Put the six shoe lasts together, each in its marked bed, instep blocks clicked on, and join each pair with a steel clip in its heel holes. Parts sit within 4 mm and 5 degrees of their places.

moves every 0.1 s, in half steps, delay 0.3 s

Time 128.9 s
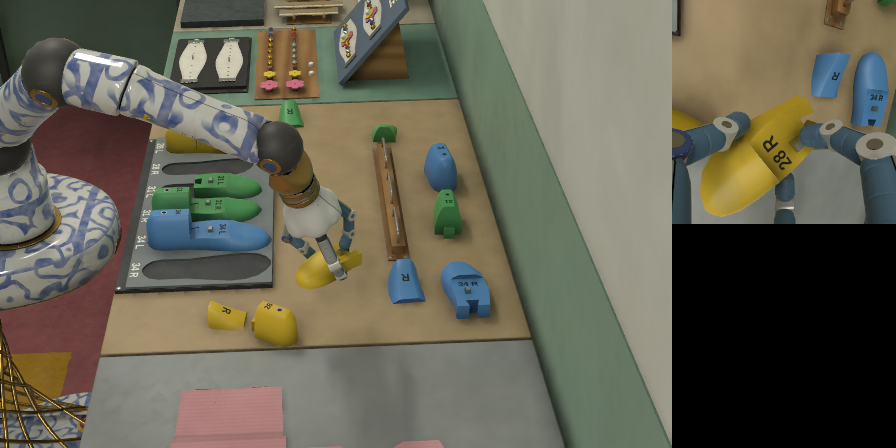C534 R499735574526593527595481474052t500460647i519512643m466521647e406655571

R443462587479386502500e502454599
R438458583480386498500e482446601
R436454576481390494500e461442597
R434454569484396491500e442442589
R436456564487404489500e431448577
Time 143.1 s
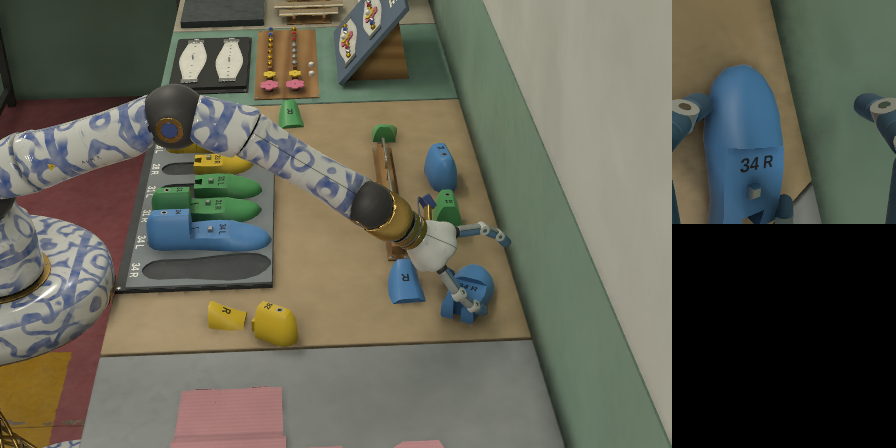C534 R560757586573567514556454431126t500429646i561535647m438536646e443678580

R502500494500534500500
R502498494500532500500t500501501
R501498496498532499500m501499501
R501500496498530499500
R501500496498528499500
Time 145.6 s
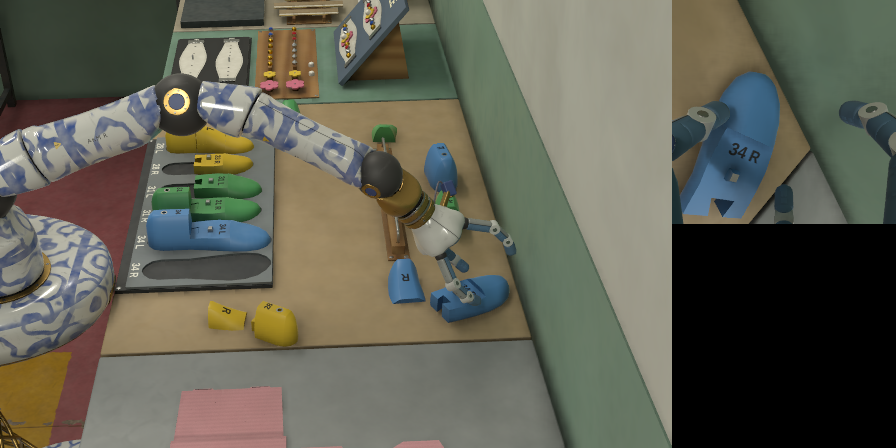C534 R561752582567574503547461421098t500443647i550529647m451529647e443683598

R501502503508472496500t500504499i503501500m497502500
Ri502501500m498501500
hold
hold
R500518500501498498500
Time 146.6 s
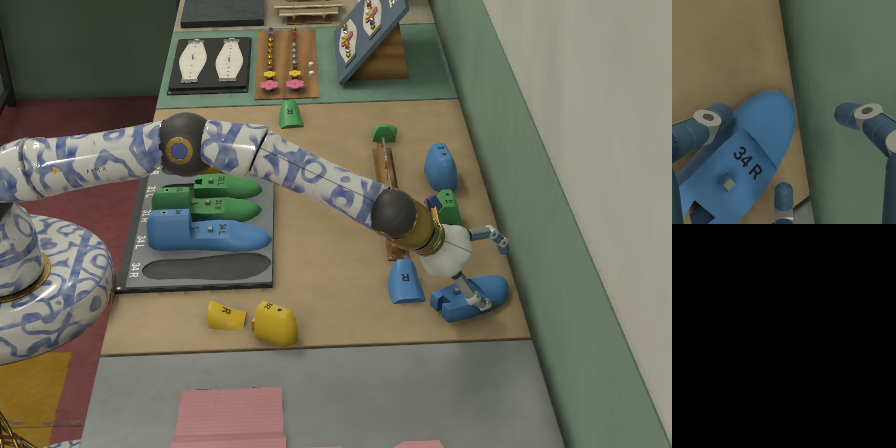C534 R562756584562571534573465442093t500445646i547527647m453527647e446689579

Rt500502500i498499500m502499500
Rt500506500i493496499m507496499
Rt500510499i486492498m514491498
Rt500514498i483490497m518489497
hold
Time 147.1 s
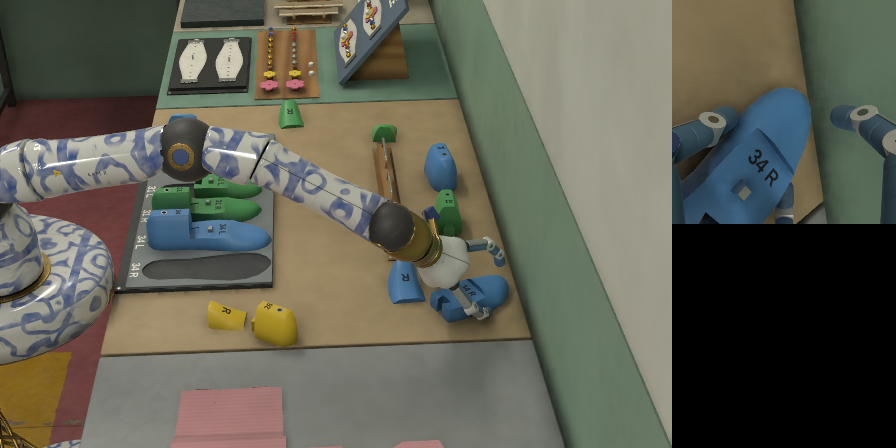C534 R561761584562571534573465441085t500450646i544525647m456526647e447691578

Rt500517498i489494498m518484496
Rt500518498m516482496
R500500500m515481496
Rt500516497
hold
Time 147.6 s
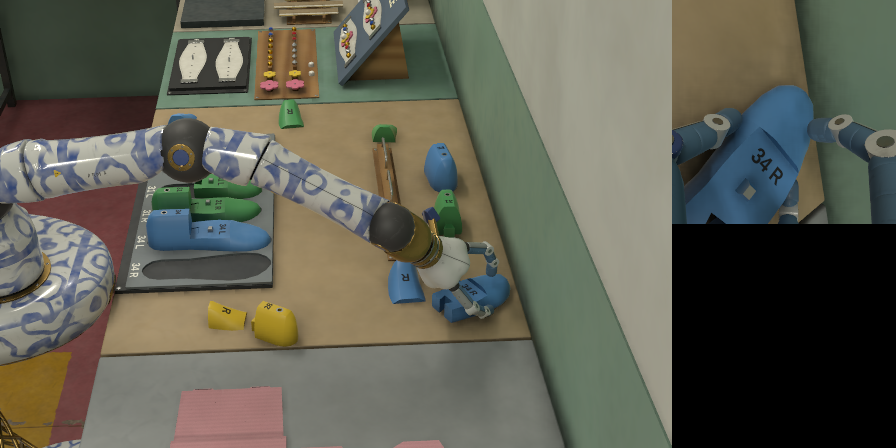C534 R561761584561571534573465442066t500454646i525514644m462528646e447692578

R500488500500502500500m515479495
R498470499500504500500
R483450501500512500500
R455434503500524500500m515478495
R427436506500536500500
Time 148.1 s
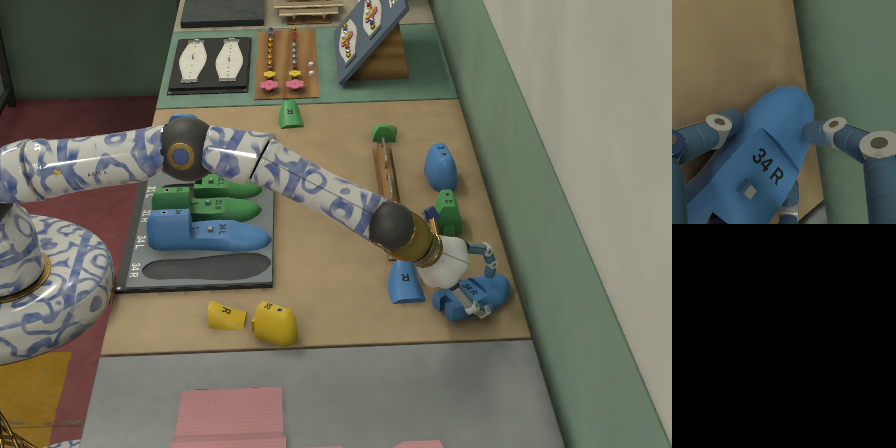C534 R561760584562571534573465441063t500454647i522513643m461528647e447691578

R406456506502544501500e431370545
R402478505502546501500
R415492504501540503500
R420502506501536504500e454446527
R418504507501538504500m515478495e451464581
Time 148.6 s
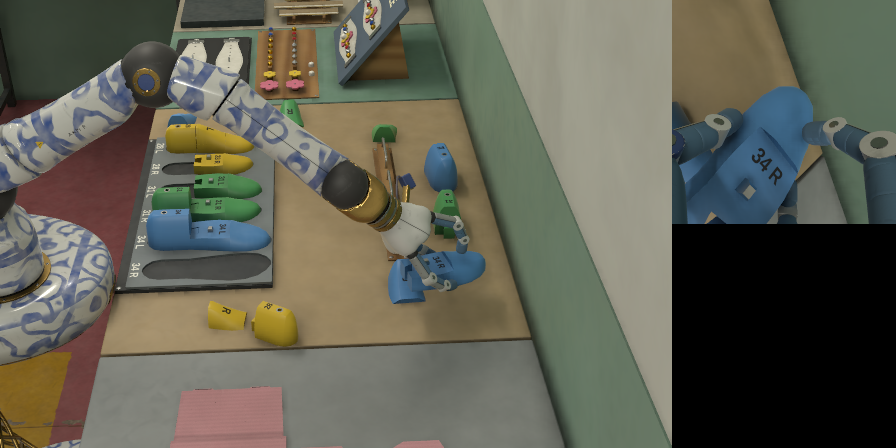C534 R545747584569570517553466423064t500454646i522513643m461527647e436664586

R405502508501544503500e440476630
R396500509500550500500e430488641
R393502506500552500500
R398512505500548500500
R406528506500542500500
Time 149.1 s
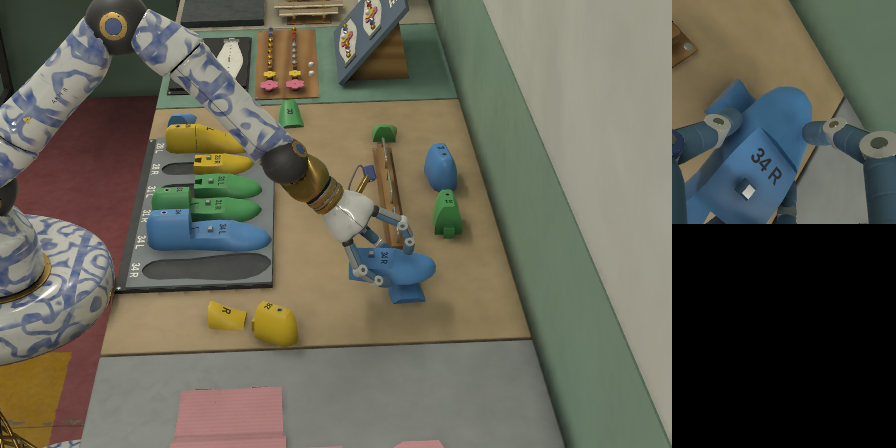C534 R523747586570571493523468408064t500454646i522513643m460526647e422651602

R425540504501534498500m514478495
R456544501499520497500
R479536500498510499500
R494520500e502522520
R498504499e500508506
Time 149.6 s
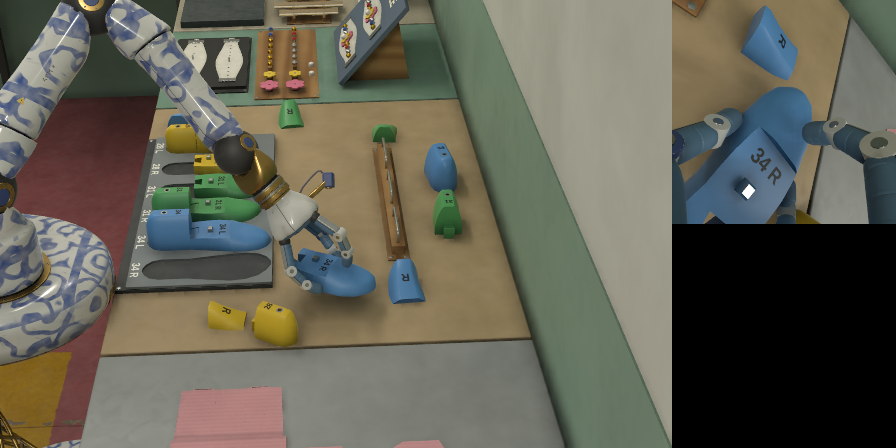C534 R500754587563571470489470405064t500453646i522513643m460526647e406654630

hold
hold
hold
R500510500496496501500
R502520501493492502500
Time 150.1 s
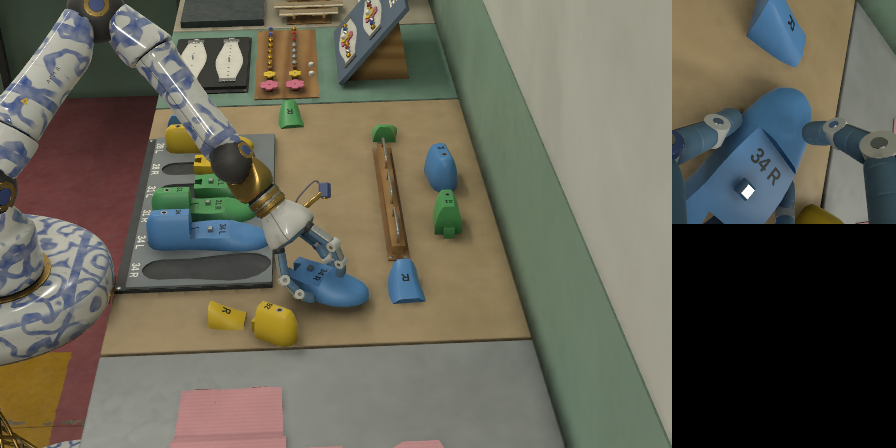C534 R499758587562571468486469406064t500453646i522513643m459525647e406660637

R501520503493494502500
R499514502
hold
R500502500
hold
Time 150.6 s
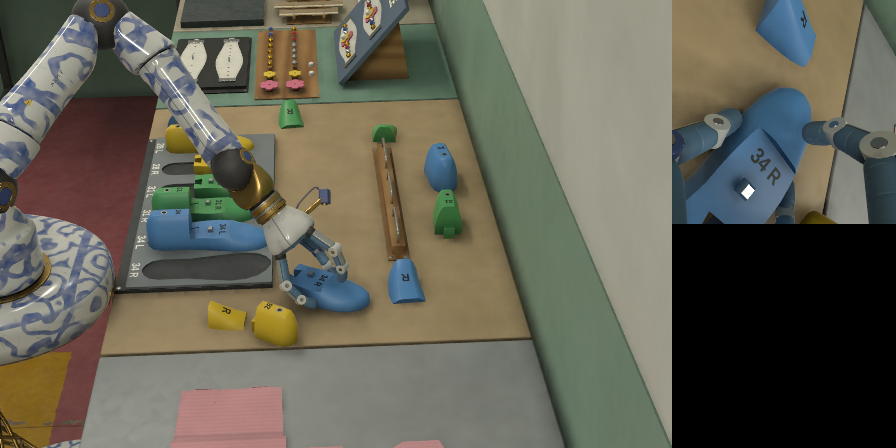C534 R499761587563571467490465407064t500453646i522513643m459525647e406665640

hold
Rt500513498m514488498
R503500499t500504500m504494500
Rt500499500m499500500
R503496499t500498500i501501500
R500480500t500498500i502501500m498500500
R498468499502502501500t500498500i503502500m498500500
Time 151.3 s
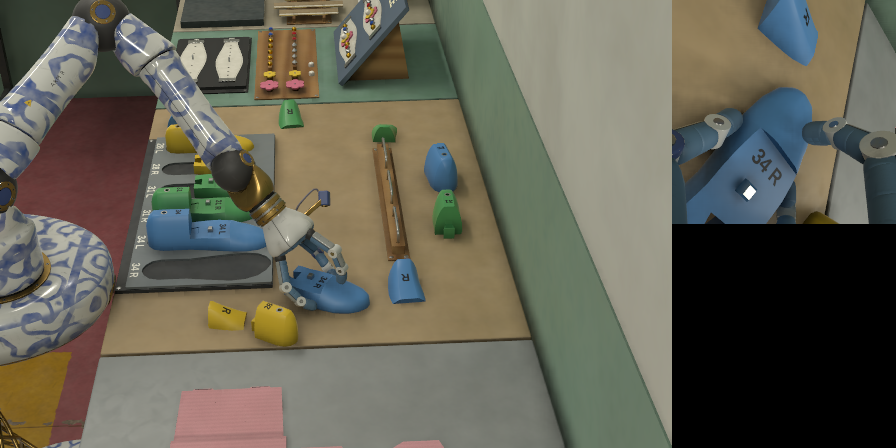C534 R499762587563571467490466407065t500454646i522513643m459527647e407666640

R496470499515510511500t500495500i508504501m495502500
R496478499529520522500t500490500i519511503m491504500
R498474499538528527500i523513503m492503500e545394286
R494472505541532530500t500496500m496501500e535438310
R491478508543536537500t500502500i507504500e533474338
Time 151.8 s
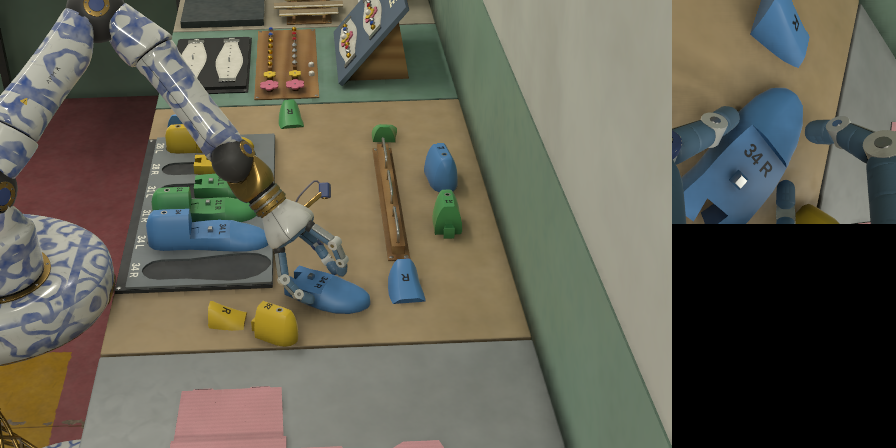C534 R498758587560574468489469406072t500450647i525515643m455528647e407657632

R489486509543540543500t500506500m503498500e537504363
R486492510546548548500t500505500e549528373
R484494510542552553500m503498500e557550388
R485498508537554556500m503498500e563570400
R485502508529552560500m504498500e567590414
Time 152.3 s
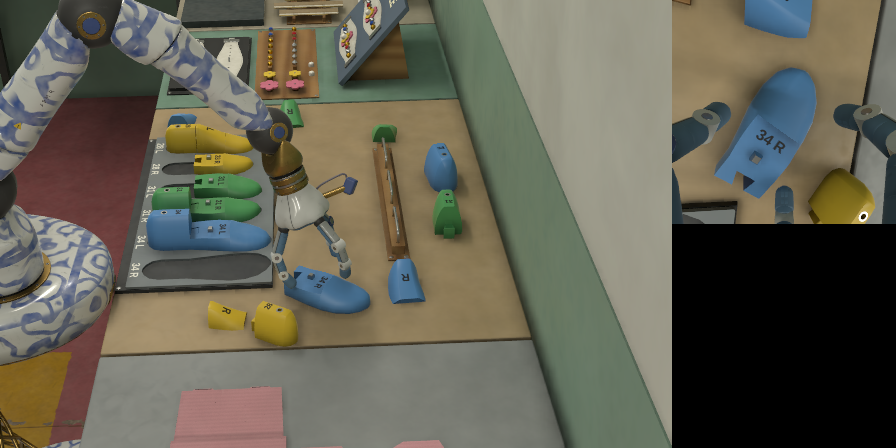C534 R496753588529594483465494407096t500445647i546527646m449530647e417643588

R483504507524552562500i497498500m502499500e567606427
R483510507519546559500i500500501m500500499e560610444
R484518505511538550500m501499500e549602463
R488516505506524533500i501500500e531570481
hold
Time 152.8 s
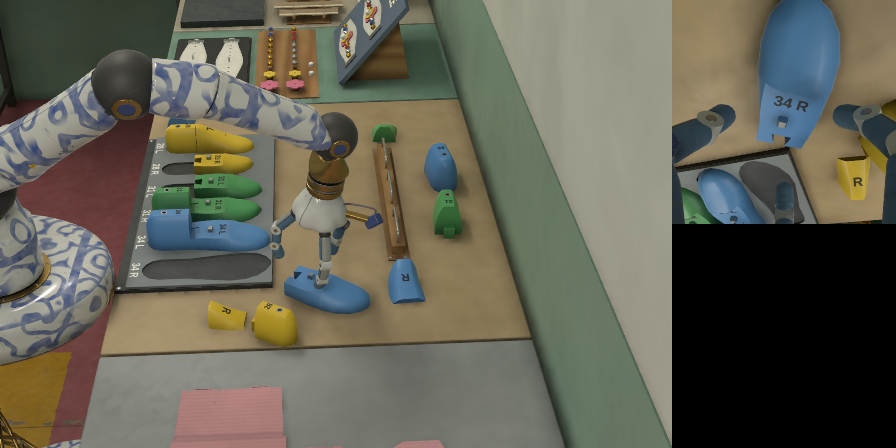C534 R491752591479597510428492431090t500448647i545526646m454527647e432661564

R497502501
hold
hold
hold
hold
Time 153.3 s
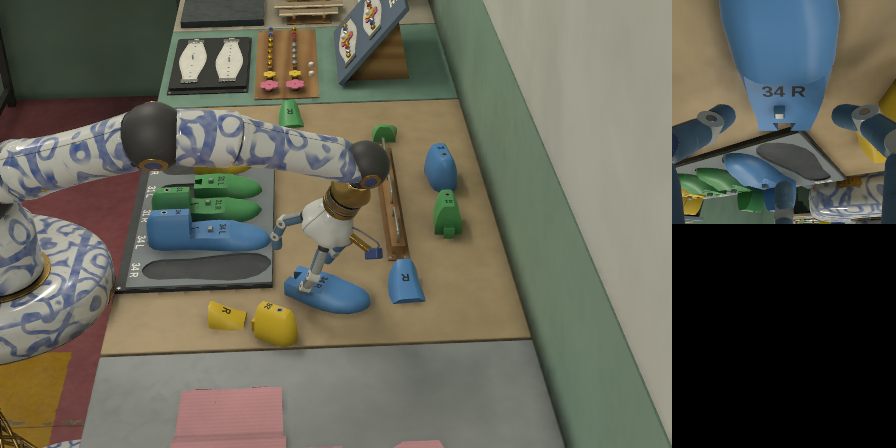C534 R488754592460589522420477444089t500448647i545526647m454526647e439675559

R499500502
hold
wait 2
R503516497e506518494
R506532494e511534487
R506536495499500502500e511540487
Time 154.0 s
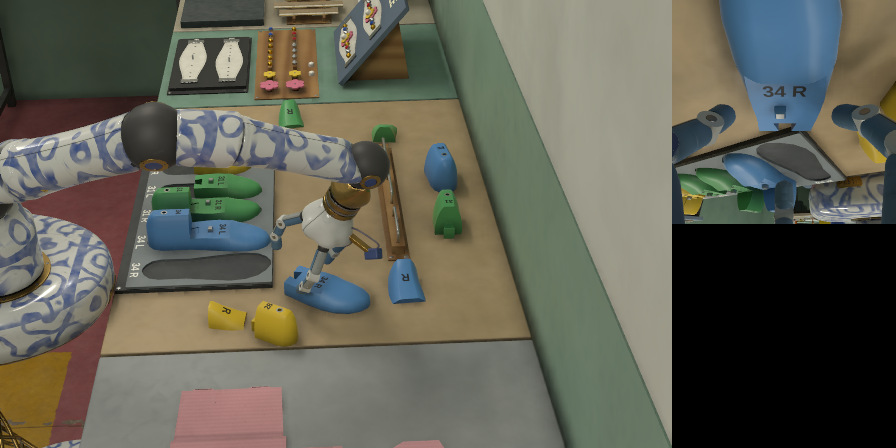C534 R488755593459589522420477444089t500448647i545526647m455526647e439675559

R503532497t500503500i497499500m502499500e507534485
R503522499t500505500i495498500m504498500e506526489
R505510497t500505500e504518493
R505502497t500504500i497498500m504498500
Rt500504500i495497500m505497500
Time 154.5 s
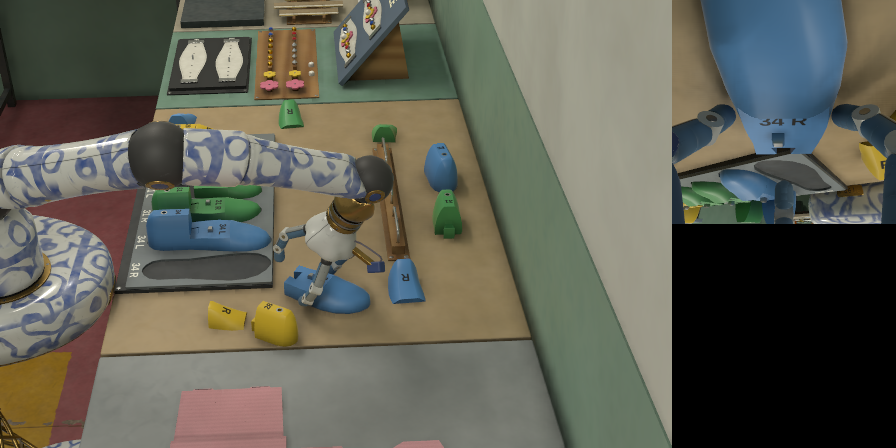C534 R489761592458588521421476444088t500448647i545526646m455526647e441682557

Rt500509499i488492498m511493498
Rt500514498i482489496m516490496
hold
Rt500518497i483485496m512493497
Ri485483496
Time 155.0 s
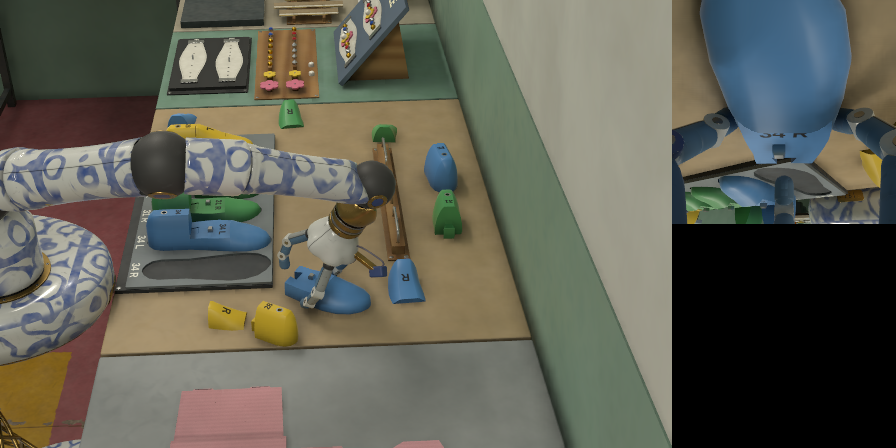C534 R490763591459589521421477444076t500453647i540524647m462522647e441685556

Ri486482496m504498500
Ri486480495
hold
R499496502
R497480501500496500500i487479495e497496495
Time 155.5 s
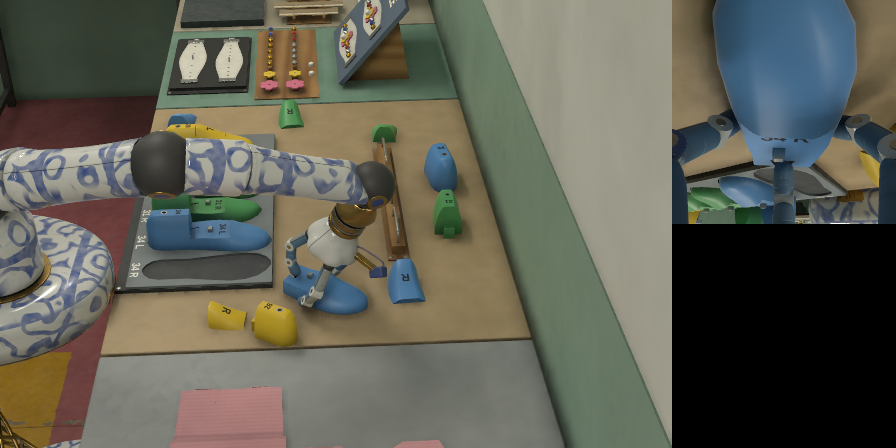C534 R490763591459589522421477444060t500456647i535527646m479512643e441685556

R488462505500492500500e492488487
R461452511500484500500e482476471
R435450521500474500500e472458468
R414460527503464499500
R401476534502458501500i487478495
R395490534502458501500
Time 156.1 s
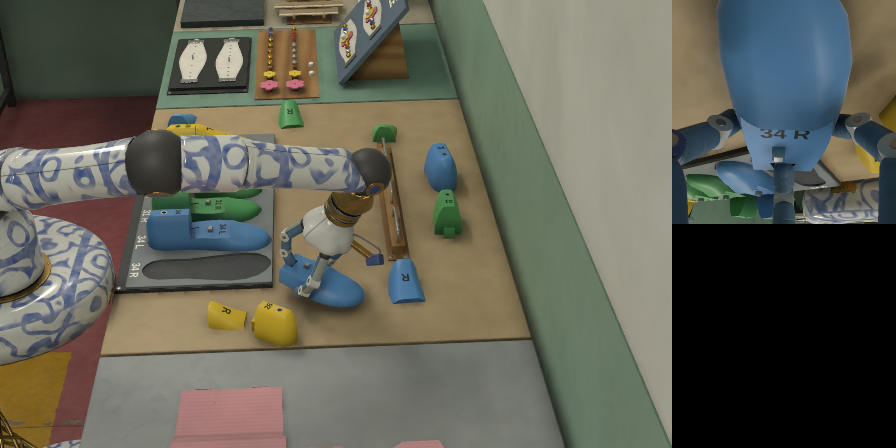C534 R486757592458589519424477439060t500455647i536526646m479512643e439682553

R395496534502458501500
R398502531504462501500
R405506529503468503500
R428512523501480503500
R453516515500490500500
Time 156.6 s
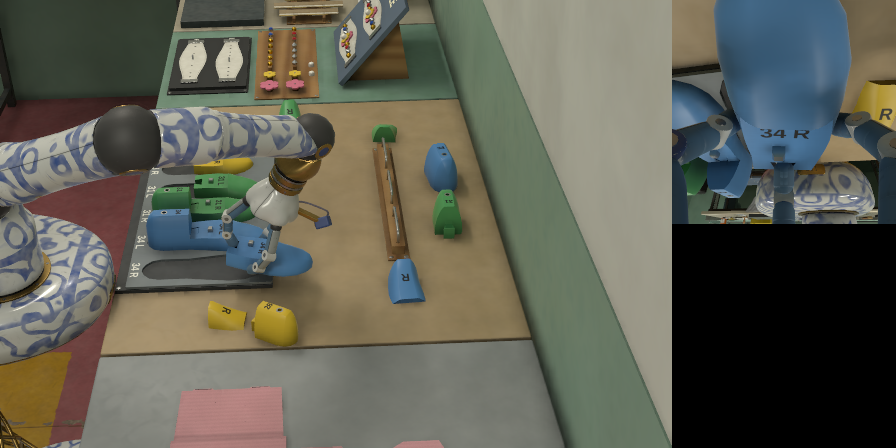C534 R461752600454589504450478417060t500455647i537525646m479512643e432669548

R477512507500496500500i487478495
hold
hold
hold
R497506501501502492500
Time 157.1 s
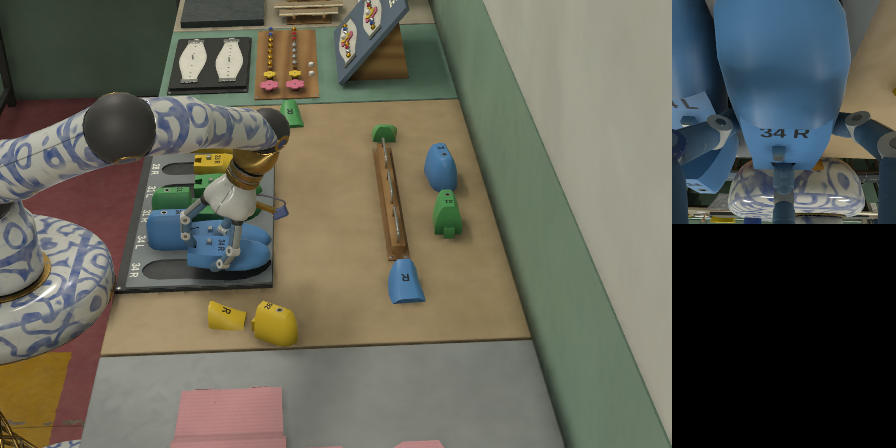C534 R445755605454589497464478409060t500455647i537525647m479512643e430666549

R496512501500504485500
R494514500499504485500
R496516501499504489500
R498514499500502494500
R500512500
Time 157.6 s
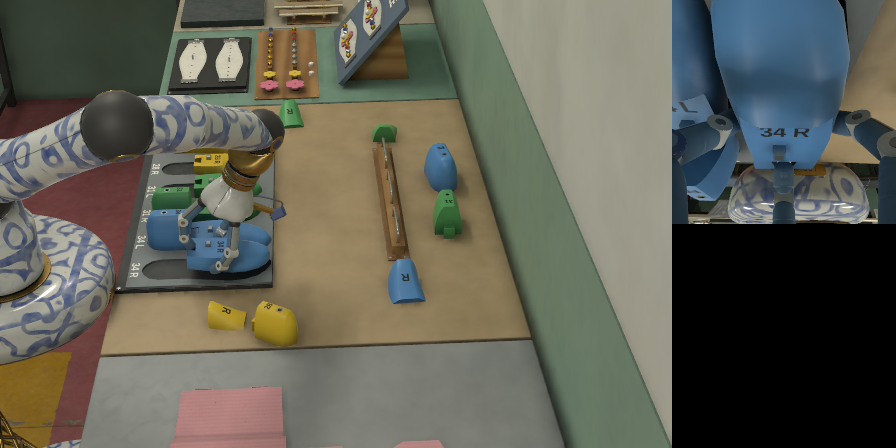C534 R445757605458591497462480410061t500455647i538525647m479512643e429664548

R500508500
R500506500
hold
R500502500
hold
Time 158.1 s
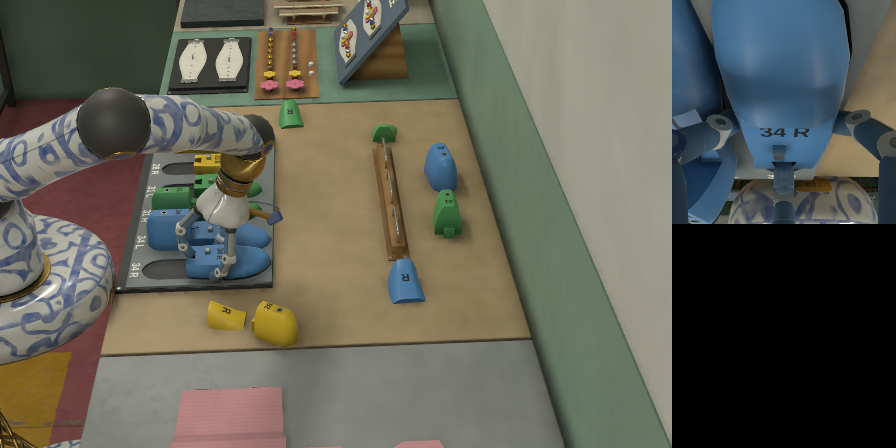C534 R444760606462593497460481410061t500455647i538525647m479512643e428664548

hold
R498502499t500508499i492491499
Rt500501500i500500501
R496502499t500499500i501500500m499501500
R498498499t500498500i502500500m498501500
R498480499t500497500i502500500m497502500
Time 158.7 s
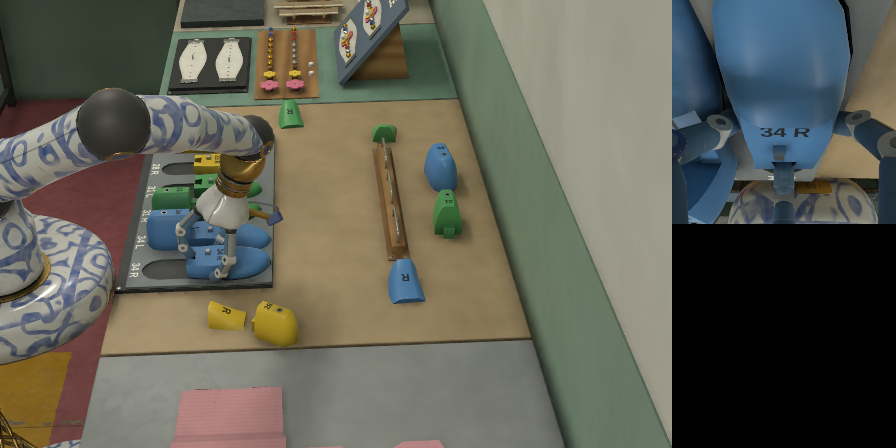C534 R444761605463593498460482410061t500455647i538526647m479512643e428664548

R500458500t500497500i503500500m497502500
R498442499t500492500i508502500m487508502
R500442500t500491500i509503500m479512503
R500464500t500495500i506501500m480511503
Rt500499500i501499499
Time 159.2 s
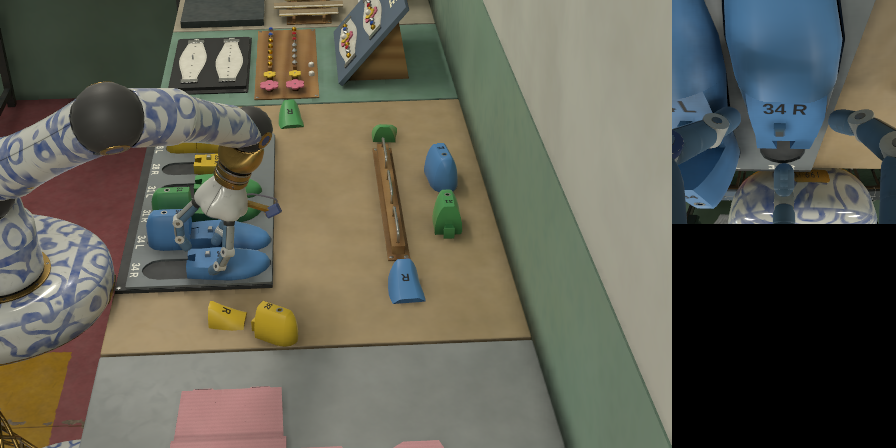C534 R444755605463593498460481410068t500451647i541526647m476514643e427661548

Rm494503500
Rt500501500m497502500
B500501500
B500506500
B500515500
B500526500
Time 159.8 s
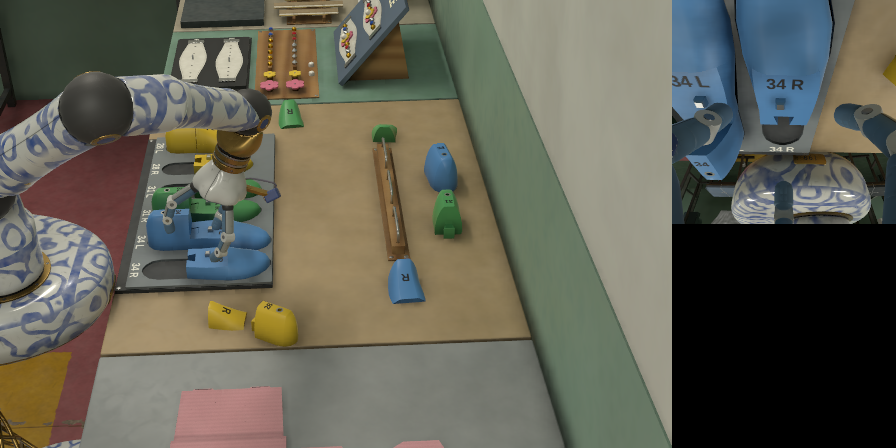C534 R444749605462593497460481410092t500445647i546527646m454526646e424658548

B501536500
B501544499
B501549499
B501553499
R499498502 B501553500
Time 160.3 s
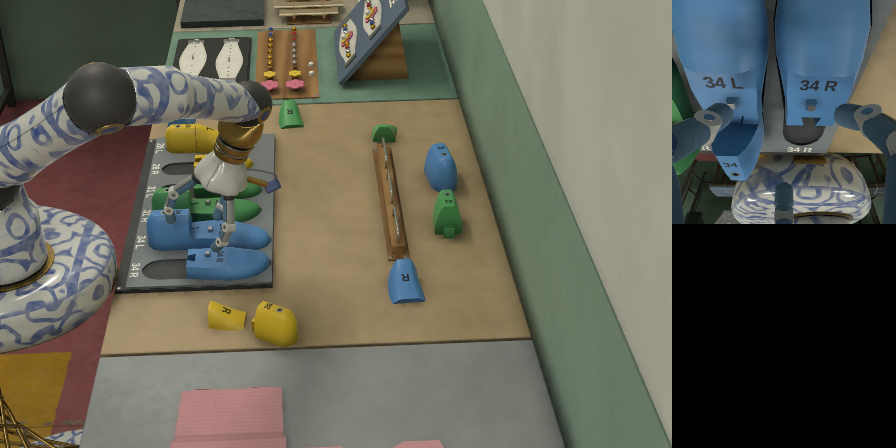C534 R444749615462593498460481410092t500445647i546527646m453527647e423658558

B501550500
B500546500
B500540499
B500531500
B501520500
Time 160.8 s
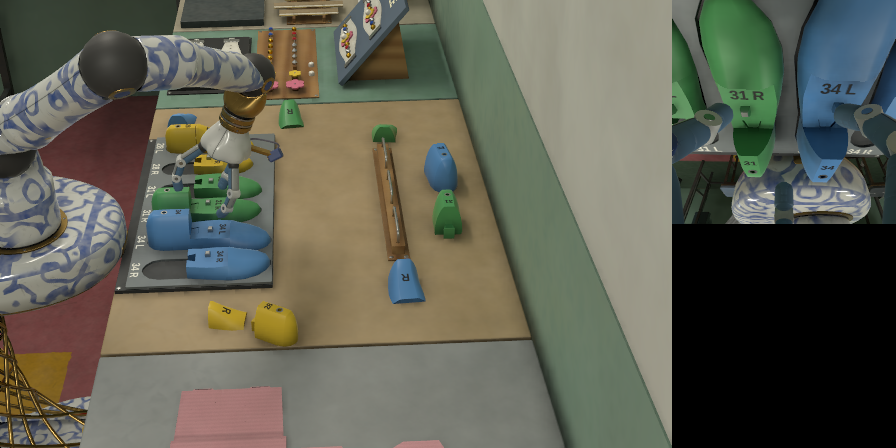C534 R443749641462593497460481410092t500445647i546527646m453527647e423658584

B501509500
hold
hold
hold
hold
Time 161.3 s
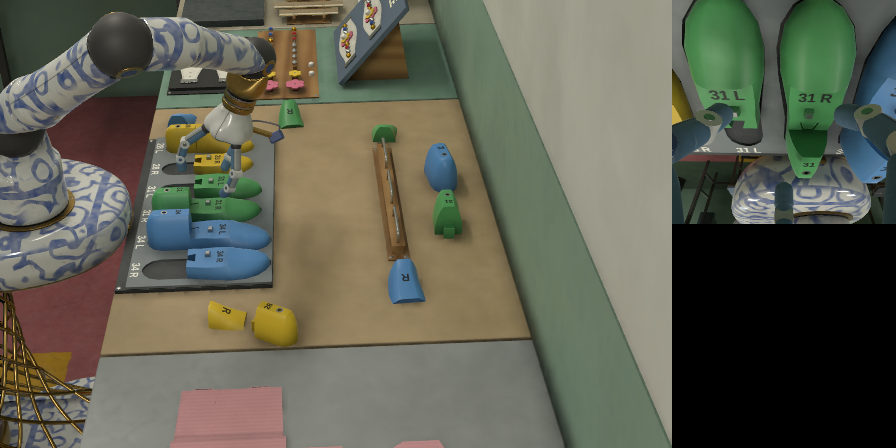C534 R443749656462593497460481411092t500445647i546527646m453527647e423658598

R505492483501498498500t500505500i495497500m504498500
R515484461501496496500t500510500i490494500m509495500
R526484431504492493500t500511500i489494500m510494500
R537488405505488491500i495497500m506496500
R545494384506486487500t500504499i495497499m505497499
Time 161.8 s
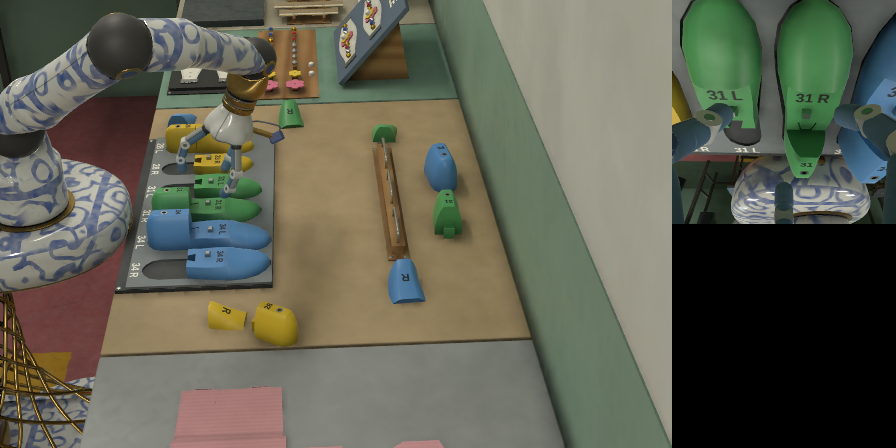C534 R444748654463593497460481410091t500446647i546526646m454527647e422657597

R546498380507482485500t500502500i499499500m502499500
R548500377505480485500t500502500i498499500m503499500
R548500377504478482500t500507499i492495499m509495499
R546500376504478482500t500501500i499500500m501499500
R546500376504478482500t500506499i493496499m507496499e459524449
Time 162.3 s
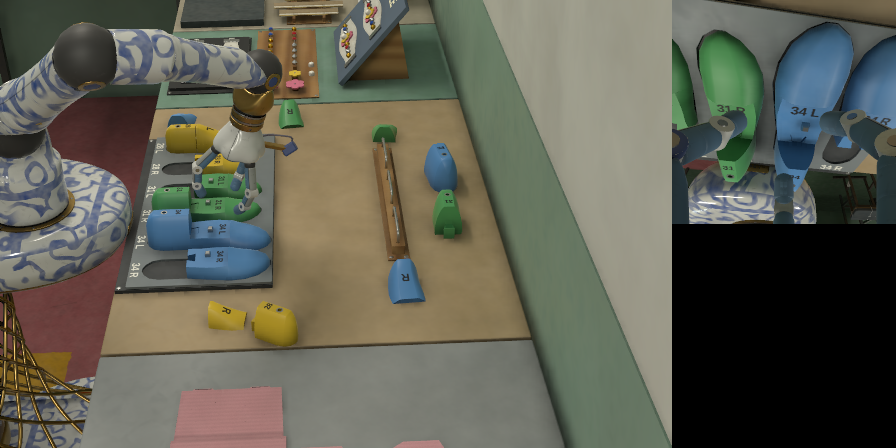C534 R453746630472596499469489406067t500458646i535520646m464521646e412657584

R548500377504478482500t500499501i503502501m497501501
R548502377504480482500
R548502377502480482500
R547504379501482484500t500499500
R545514384500484485500
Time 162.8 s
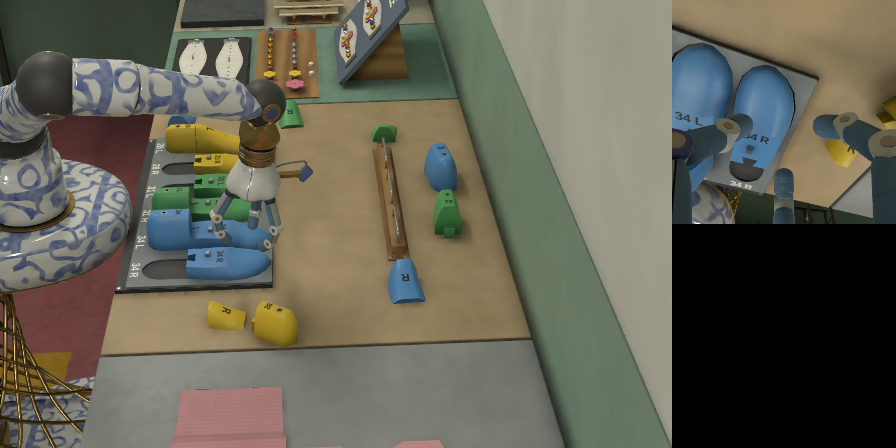C534 R465746597487599499486497401056t500463646i530518646m469518646e401662571

R541524398499486489500
R529532429498492493500
R518532464
R509520486
R503508497
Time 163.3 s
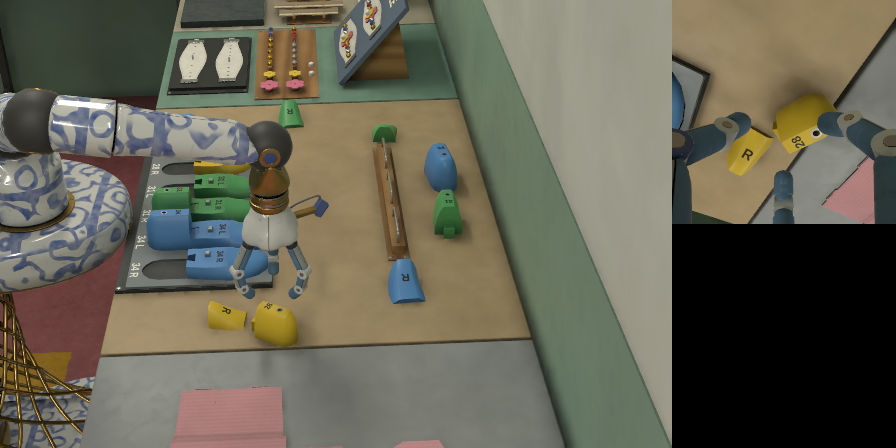C534 R477748567499600500502500400062t500461647i534520647m466519647e398672563

hold
hold
hold
R500514500
R500528500499500497500
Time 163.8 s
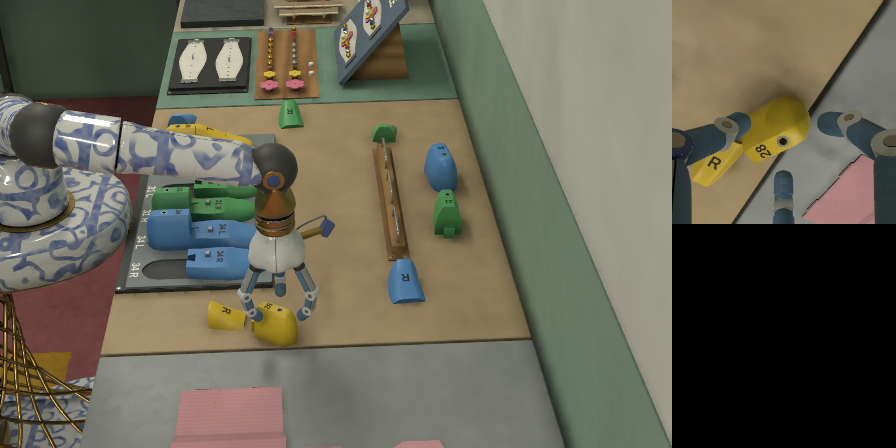C534 R479752562501600499503499400062t500461647i534520647m466519647e400675562

R502540501
R499542502
R499538502
R500530500
R500518500
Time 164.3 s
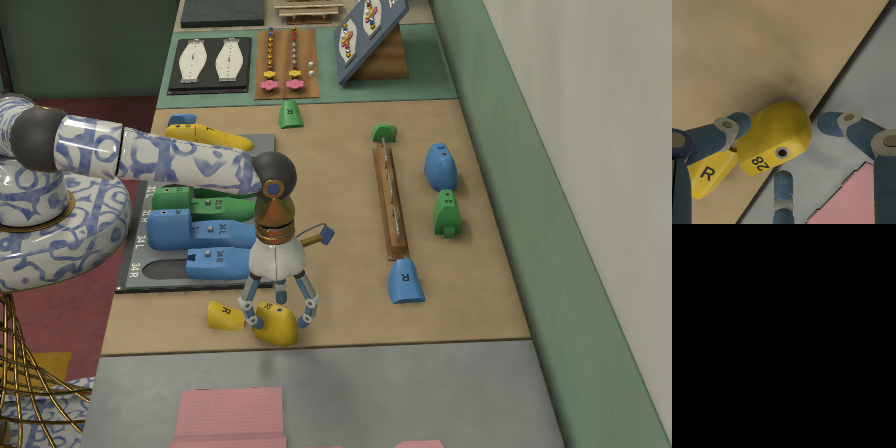C534 R480757561502600498503498400062t500461647i534520647m466519647e400677561

hold
hold
Rt500503500i498498500m503499500
Rt500505500i496497500m505498500
Rt500505500
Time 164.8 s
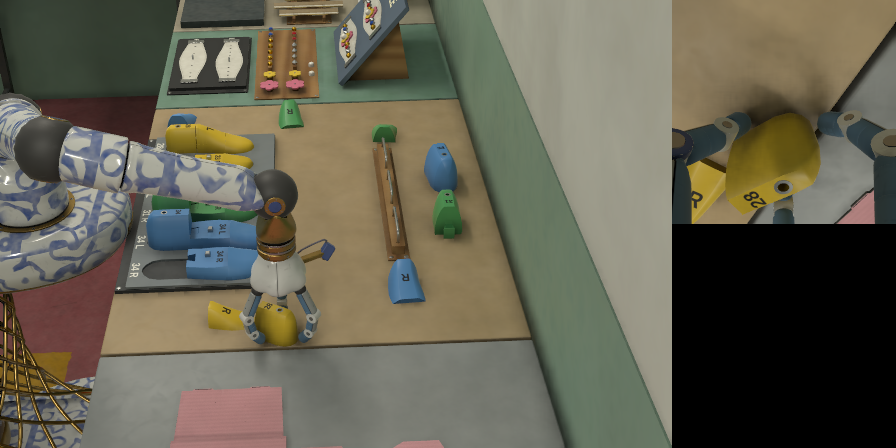C534 R480764562502600498503498400062t500461647i534520647m466519647e401680560

Rt500505500i496498500m505497500
Rt500505500i496498500m505497500
Rt500501500i495498500m501499500
Rt500504499i495498499m505497498
Rt500509497i489494496m512493495
Rt500515495i483490493m519489492
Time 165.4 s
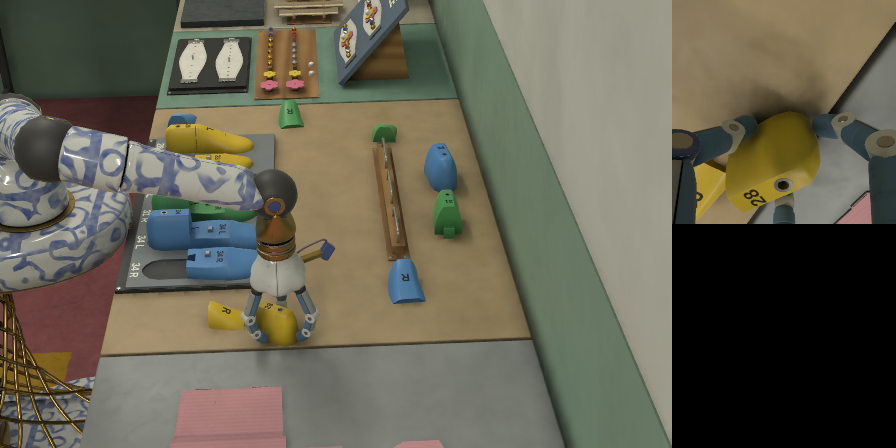C534 R480764562502600498503498400052t500467647i530517647m471517647e401680560

Rt500515495i483490493
Rm518489493
Rm517488493
hold
hold
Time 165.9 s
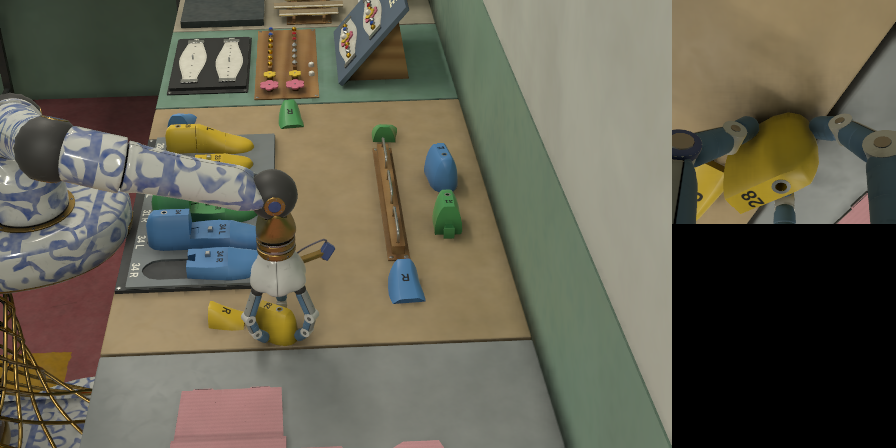C534 R480764562502600498503498400048t500468646i527516646m473517646e401680560

hold
R500480500500502500500
R499456504500508500500
R494426513500520500500e487462508
R487408527500532500500
R474410555500544500500
R462426580500550500500
R453452601500556500500
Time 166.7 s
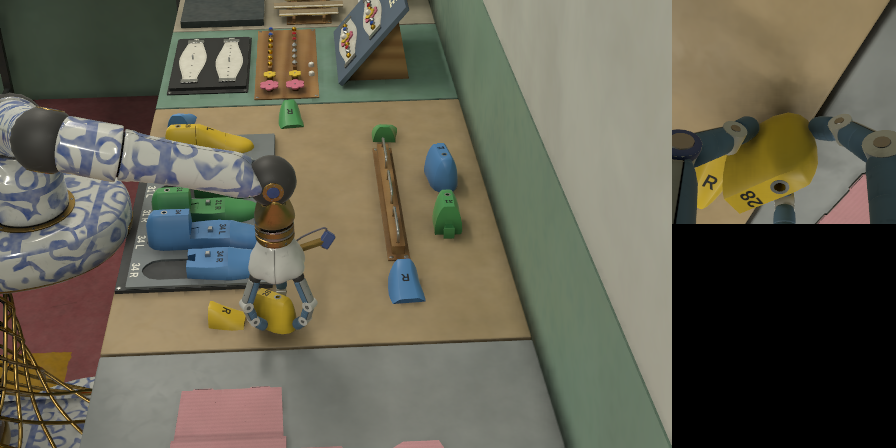C534 R479756563502600498496498400048t500468646i527516646m472517646e399676561

R448476610502560501500
R446492617502564501500
R443498618503568499500i485491494m516487493
R443498618503570499500
R445498615504570499500
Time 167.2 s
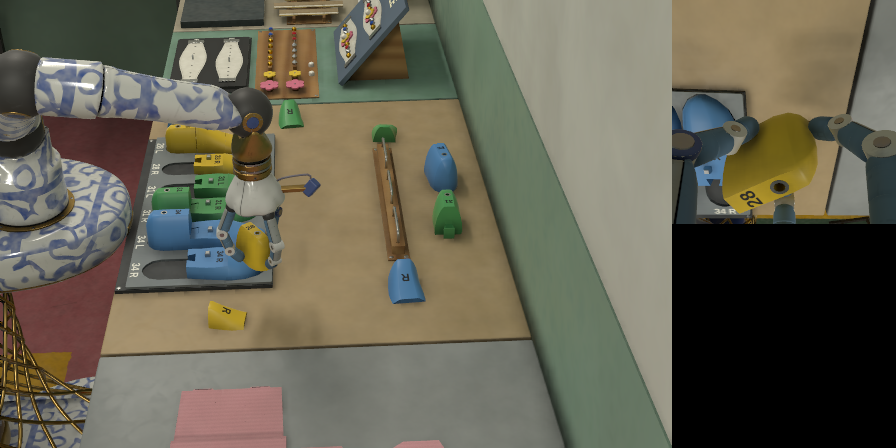C534 R469740584502600497452498412047t500468646i527516646m472516646e392657569

R446498617504572501500
R445500619504574501500
R446498617503572499500
R447498615503572499500e490464577
R446498617503572499500e499482550
